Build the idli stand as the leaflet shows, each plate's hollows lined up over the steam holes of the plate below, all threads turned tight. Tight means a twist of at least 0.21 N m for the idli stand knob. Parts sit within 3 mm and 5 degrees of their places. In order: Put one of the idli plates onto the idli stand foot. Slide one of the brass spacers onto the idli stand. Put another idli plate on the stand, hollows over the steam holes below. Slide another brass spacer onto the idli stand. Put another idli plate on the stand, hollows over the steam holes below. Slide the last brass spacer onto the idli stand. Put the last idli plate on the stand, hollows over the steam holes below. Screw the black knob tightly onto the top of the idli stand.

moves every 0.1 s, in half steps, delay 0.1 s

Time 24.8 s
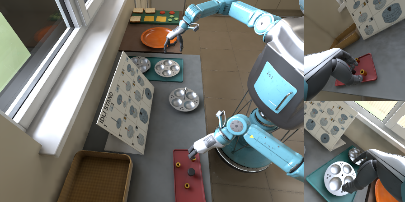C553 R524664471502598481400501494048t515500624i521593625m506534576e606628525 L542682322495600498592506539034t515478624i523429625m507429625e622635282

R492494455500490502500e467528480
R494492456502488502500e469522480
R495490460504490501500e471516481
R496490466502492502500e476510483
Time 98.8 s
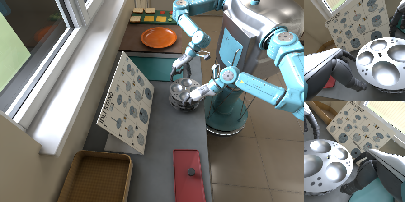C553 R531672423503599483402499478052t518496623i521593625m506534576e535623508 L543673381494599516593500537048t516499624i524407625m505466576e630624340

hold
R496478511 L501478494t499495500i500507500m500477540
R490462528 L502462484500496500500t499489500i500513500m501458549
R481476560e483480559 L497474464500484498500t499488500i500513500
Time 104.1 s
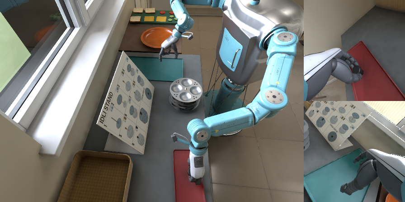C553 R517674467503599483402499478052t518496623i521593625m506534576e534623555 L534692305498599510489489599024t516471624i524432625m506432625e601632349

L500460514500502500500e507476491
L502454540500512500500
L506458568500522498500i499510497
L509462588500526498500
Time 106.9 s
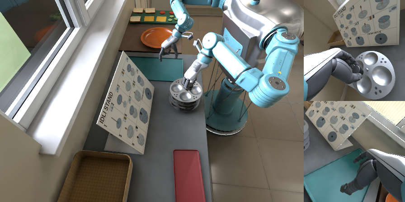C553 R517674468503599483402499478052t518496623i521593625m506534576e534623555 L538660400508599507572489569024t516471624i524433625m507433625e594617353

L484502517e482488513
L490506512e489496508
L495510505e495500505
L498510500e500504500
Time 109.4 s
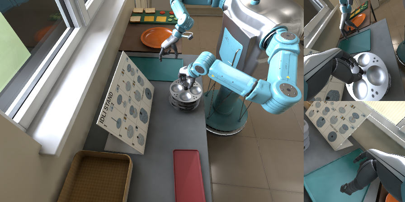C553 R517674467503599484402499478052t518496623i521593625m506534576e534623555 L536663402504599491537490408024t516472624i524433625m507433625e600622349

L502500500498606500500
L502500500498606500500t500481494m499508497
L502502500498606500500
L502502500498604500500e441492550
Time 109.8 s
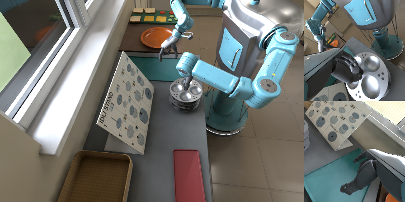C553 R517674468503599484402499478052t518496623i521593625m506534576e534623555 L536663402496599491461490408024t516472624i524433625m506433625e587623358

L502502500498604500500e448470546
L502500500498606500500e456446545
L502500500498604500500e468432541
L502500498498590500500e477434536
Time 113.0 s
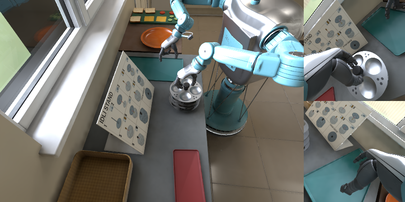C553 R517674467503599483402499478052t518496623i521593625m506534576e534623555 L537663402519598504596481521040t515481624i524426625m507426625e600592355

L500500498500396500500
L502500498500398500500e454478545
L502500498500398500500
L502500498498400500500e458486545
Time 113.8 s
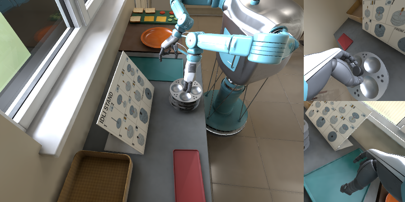C553 R517674468503599484402499478052t518496623i521593625m506534576e534623555 L537663402501598519502481598040t515481624i524426625m507426625e585587370

L500500500
hold
Lt500498500i500502500m500502500
Lt500496500i500504500m500504500
hold
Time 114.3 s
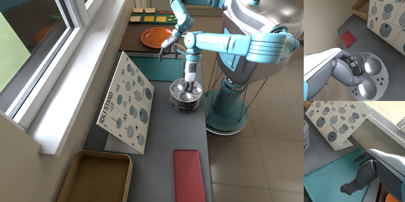C553 R517674467503599483402499478052t518496623i521593625m506534576e534623555 L537663402500598519500481598037t515480624i524428625m507427625e585587370

Lt500496500i500504500m500504500
Lt500497500i500504500m500504500
Lt500497500m500504500
Lt500497500i500504500m500504500
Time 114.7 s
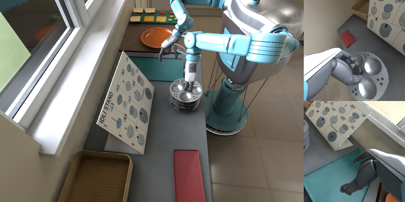C553 R517674467503599483402499478052t518496623i521593625m506534576e534623555 L537663402500598519500481598028t515476624i524432625m507432625e585587370

Lt500496500i500504500m500504500
Lt500497500i500501500m500501500
Lt501487497i499505499m499505498
Lt502478493i498509497m499509496
Lt502475491i498511496m499511495
L500500500500502498500t502475491i498513496m500513495
L500502500500516498500t502476492
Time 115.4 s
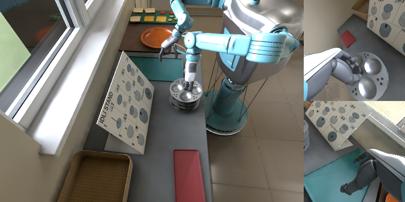C553 R517674468503599483402499478052t518496623i521593625m506534576e534623555 L537663402500598519500481598024t515473624i524434625m506434624e585587370

L500504500502534500500m500512496
L498504500502554500500e521498479
L498504500502572500500
L496504503500592500500
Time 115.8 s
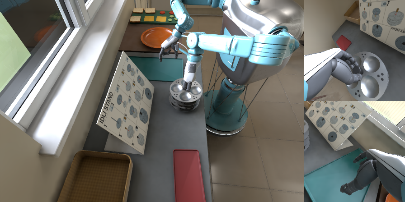C553 R517674467503599483402499478052t518496623i521593625m506534576e534623555 L537663402506598518529481594024t515473624i524434625m506435625e588587366

L496504503500606500500e544516455
L499504504502610500500
L499504504502610498500e548526454
L499504504500612500500
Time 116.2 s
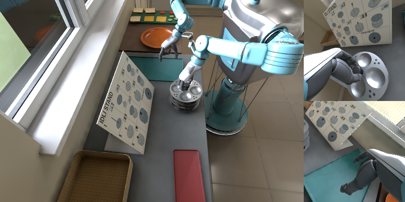C553 R517675468503599483402499478052t518496623i521593625m506534576e534623555 L536663402517598509585481549024t515473624i524434625m506435625e598591356

L501504506500612500500e539526466
L503504506502610500500
L503504504502608498500
L503504504502606498500e502544484
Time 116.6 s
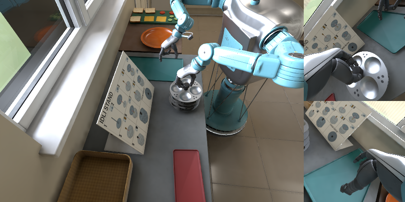C553 R517674467503599483402499478052t518496623i521593625m506534576e534623555 L536663402518598492591481463024t515473624i524434625m506434625e604597351

L503504504500606500500
L505504503500608500500
L505504503500610498500
L504504501502610498500
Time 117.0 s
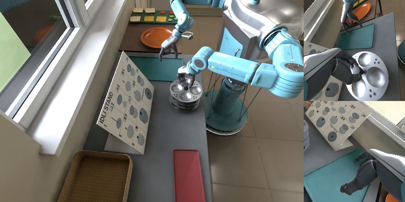C553 R517674468503599483402499478052t518496623i521593625m506534576e534623555 L536664403508598482548480414024t515473624i524434625m506435625e599605351

L504504501502612498500e451518526
L506504499500612498500
L506504499498612498500
L504504499500612500500e448504540
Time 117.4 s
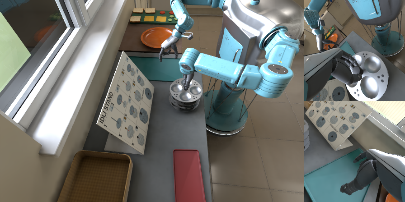C553 R517675468503599484402499478052t518496623i521593625m506534576e534623555 L537664403493598482470481406024t515473624i524434625m506435625e589608357

L504504497500610500500e454492541
L504504497498610500500
L503504495498610498500e467494535
L501504496498598498500
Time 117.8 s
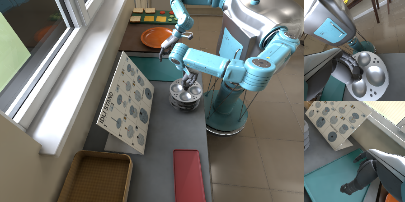C553 R517674468503599483402499478052t518496623i521593625m506534576e534623555 L537664403482598492412480457024t515473624i524434625m506435625e581607365

L500504498498578500500
L500504498500548500500
hold
hold
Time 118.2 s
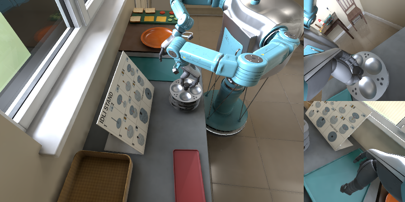C553 R517674467503599483402499478052t518496623i521593625m506534576e534623555 L537664402481598501402481502023t515473624i524434625m506435625e579607367

L500504500500498500500t501478493i499510497m500509496
L500504500500494500500t500491498i500504499m500504499
L500504500500484500500t500501500i500499500m500499500
L500504500500474500500t500501500e505496495
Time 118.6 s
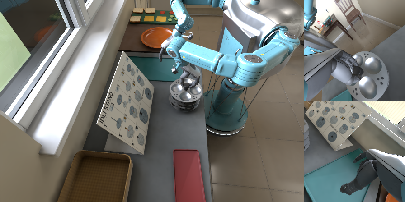C553 R517674468503599483402499478052t518496623i521593625m506534576e534623555 L537664402481598500402481499025t515474624i524434625m507434625e579607367

L500504502500456500500t501501500i499498500m500498500
L500502502498438500500t501501500i500497500m500498500
L500500502500420500500t501504500i500495500m500495500
L498500502500406500500t501506500i500494500m500494500e528500471
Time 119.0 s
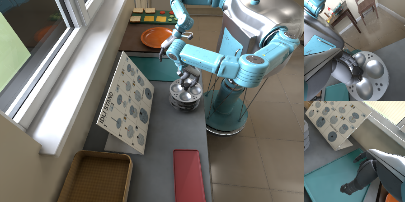C553 R517674468503599483402499478052t518496623i521593625m506534576e534623555 L537664403483598491412481456031t515477624i524430625m506431625e581608364

L498500502500400500500t500505500
L498498502500400500500t500502500e541492465
L496498501500400500500m500498500
L496498501500400500500
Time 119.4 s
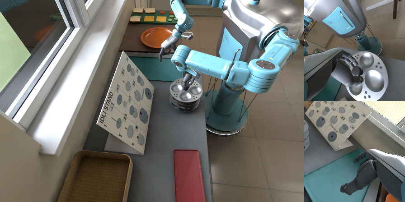C553 R517674467503599483402499478052t518496623i521593625m506534576e534623555 L537664403493598481465480408040t515481624i524426625m507426625e589606357

L498498500500398500500e550488468
L498500500502398500500
L498498500502398502500e543478479
L498500498500400500500
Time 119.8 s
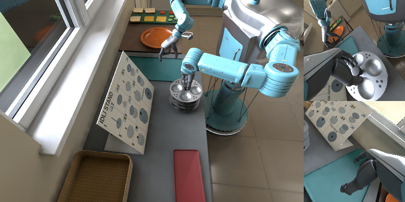C553 R517674467503599483402499478052t518496623i521593625m506534576e534623555 L537664403507598482537480409040t515481624i524426625m507425625e599603351

L498500498500400500500
L498500498500398500500e522468499
L498500498502398500500
L498500498502398500500
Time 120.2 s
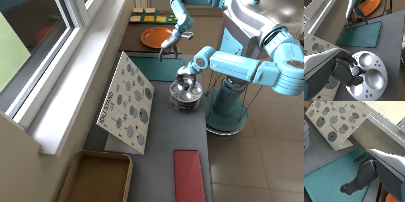C553 R517675467503599484402499478052t518496623i521593625m506534576e534623555 L537664402517598489584480450040t515481624i524426625m507425625e604597351

L499500496500398500500
L499498496500398502500e478466526
L500500498500398502500
L500500498500398500500
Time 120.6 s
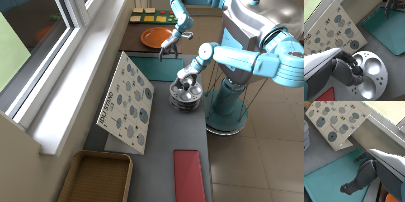C553 R517674467503599483402499478052t518496623i521593625m506534576e534623555 L537663402518598506594481529040t515481624i524426625m507425625e600591355

L500502498500396500500e454474543
L502500498500396500500
L504498497500398500500
L502500500500402500500e458490543
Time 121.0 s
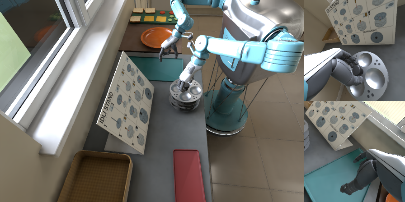C553 R517675468503599484402499478052t518496623i521593625m506534576e534623555 L537664402511598516556481581040t515481624i524426625m507425625e590587364

L502500500498414500500
L502500500498430500500
L502500500500460500500
hold
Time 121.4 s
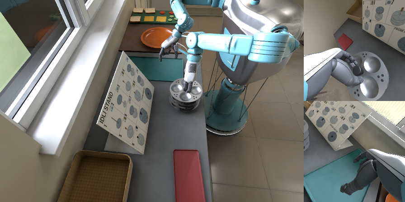C553 R517674468503599483402499478052t518496623i521593625m506534576e534623555 L537664402501598519502481598040t515481624i524426625m507425625e585586370

hold
L500500500500500500500
hold
Lt500497500i500502500m500502500
Lt500495500i500504500m500504500
hold
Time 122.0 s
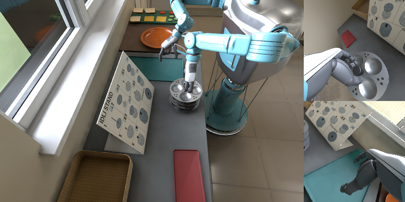C553 R517674467503599483402499478052t518496623i521593625m506534576e534623555 L537664402500598519500481598038t516480624i524427625m507426625e585586370

Lt500496500i500504500m500504500
Lt500496500i500504500m500504500
Lm500504500
Lt499496500i500504500m500504500
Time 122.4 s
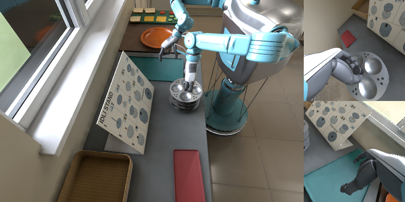C553 R517674468503599483402499478052t518496623i521593625m506534576e534623555 L537664402500598519500481598029t516475624i524432625m506431625e585586370

Lt499501500i500499500m500504500
Lt500499500i500499500m500499500
Lt501489498i499504499m500503499
Lt502479494i499509498m499507497
Lt501484496i499507499m500506498
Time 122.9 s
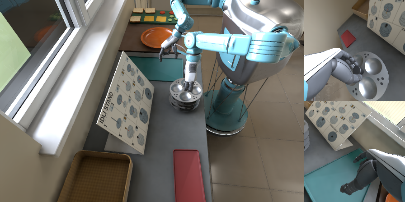C553 R517674468503599483402499478052t518496623i521593625m506534576e534623555 L537664402500598519500481598025t516473624i524432625m506433625e585586370

L500502500500502500500t501484495i499508498m500507497
L498502498500516500500t501483495i499509498m500507497
L498504498502534500500e511496492
L496504499502554500500t502480493i499510497m499508497
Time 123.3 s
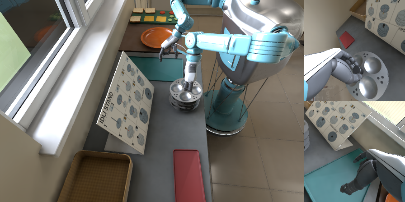C553 R517674468503599483402499478052t518496623i521593625m506534576e534623555 L537664402502598519512481597024t515473624i524433625m506434624e586586369

L496504501500574500500t502477492i499511497m500509497
L496504501500592500500t503476492m500510497
L496504501502604500500e544516455
L496504503502610500500i498511497
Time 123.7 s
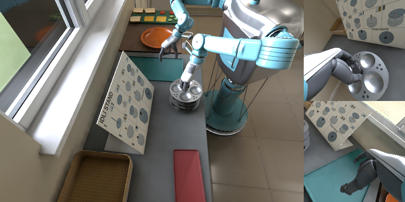C553 R517674467503599483402499478052t518496623i521593625m506534576e534623555 L537664402513598514567481572024t515473624i524433625m506435624e593588361

L497504505500610500500
L497504505500610500500e543526461
L499504506502612500500
L501504506502610498500
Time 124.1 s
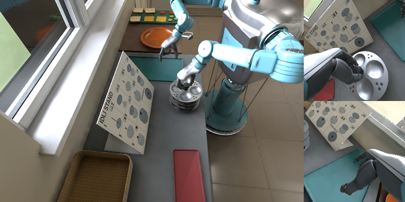C553 R517674467503599483402499478052t518496623i521593625m506534576e534623555 L536664402519598498598481491024t515473624i524433625m506435624e602593353

L501504506502608498500
L501504506502606500500
L503504504502606500500
L505504503500608500500
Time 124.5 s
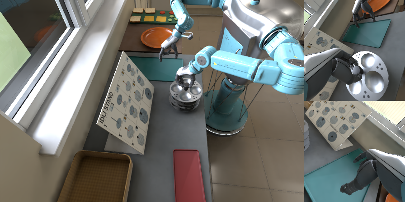C553 R517674468503599483402499478052t518496623i521593625m506534576e534623555 L536664402512598485564481425024t516473624i524433625m506435624e603601350

L505504503500610498500
L507504503500610498500e453522521
L506504501500610498500
L506504501500612498500e448512532
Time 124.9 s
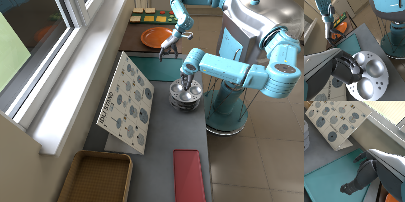C553 R517674468503599483402499478052t518496623i521593625m506534576e534623555 L536664403497598481490480402024t516473624i524433625m506435624e594606353

L506504499500612498500
L506504499500612498500e448506540
L506504497498612498500
L505504495498610498500
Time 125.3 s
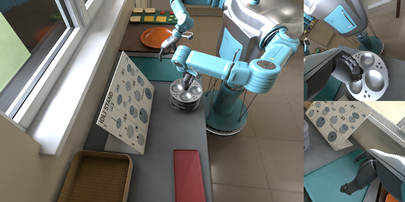C553 R517675468503599484402499478052t518496623i521593625m506534576e534623555 L537664403485598487429481433024t516473624i524433625m506435624e584607361

L503504495498610498500e469498533
L503504495500596500500
L501504496500578500500
L501504496498548498500
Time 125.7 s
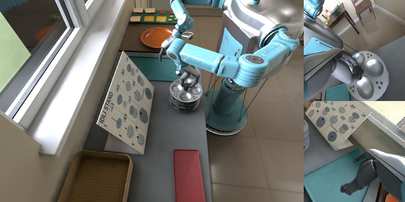C553 R517674468503599483402499478052t518496623i521593625m506534576e534623555 L537664403480598500402481494024t516473624i524433625m506435624e579607366

L502504498498520498500
hold
hold
L502504498500496500500t501485496i499507498m500505498
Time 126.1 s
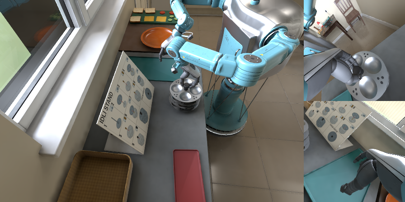C553 R517674468503599483402499478052t518496623i521593625m506534576e534623555 L537664403481598501402481502024t516473624i524433625m506435624e578607367

L502504498500492500500t500497500i500501500m500501500
L502504498500484500500t500501500i500499500m500499500e502498498
L500504500498474500500t501501500i500498500m500498500
L500504500498456500500t501501500i500497500m500498500
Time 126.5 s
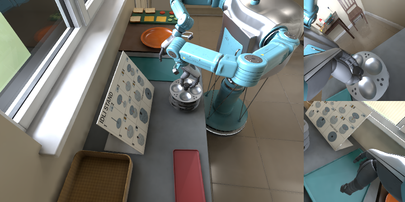C553 R517674468503599483402499478052t518496623i521593625m506534576e534623555 L537664403481598497403481488028t515476625i524432625m506433625e579607367

L500502502500440500500t501501500i500497500m500497500e512502486
L500500502500420500500t501506499i500494500m500493500
L498498502500406500500t501506499i500496500e530496471
L498498502502400500500t500504500
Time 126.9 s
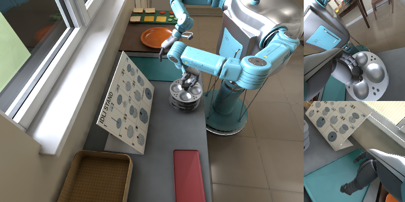C553 R517674467503599483402499478052t518496623i521593625m506534576e534623555 L537664403485598488422480441038t516480624i524427625m506427625e583607362

L498498502500400500500i500499500
L498500502500400500500e545494465
L496498503500400502500
L496498501500400502500t500499500m500500501
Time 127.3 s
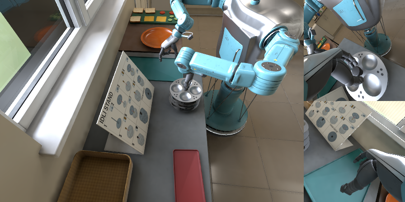C553 R517674468503599483402499478052t518496623i521593625m506534576e534623555 L537664403498598480492480402041t515482624i524426625m506426625e592606355

L498500498502398500500e548484472
L498500498502398500500
L498498500500400500500
L498500500500400500500e531474491
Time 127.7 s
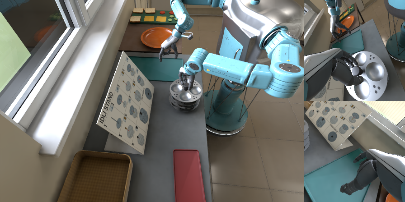C553 R517674467503599483402499478052t518496623i521593625m506534576e534623555 L537664403510598483553480417040t516481624i524426625m506426626e601603350

L498500498502398500500
L498500498502398500500e513466504
L497500496500398500500
L497500496500398500500
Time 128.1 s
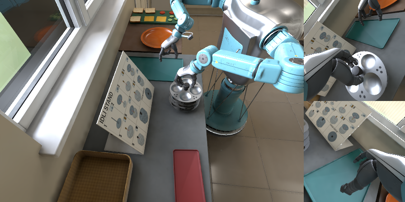C553 R517675467503599484402499478052t518496623i521593625m506534576e534623555 L537664402519598495595480475040t516481624i524426625m506426626e604596351

L500500498500398502500
L502500498500398500500e468472529
L500500498500398500500
L500498498500398500500e456472543
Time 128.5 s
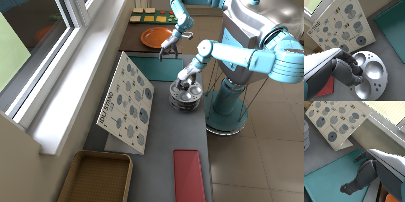C553 R517674467503599484402499478052t518496623i521593625m506534576e534623555 L537664402517598509587481546040t516481624i524426625m506426626e597591357

L502500498500398500500
L502500498500398500500e454484545
L502500498500400500500
L502500500498412500500
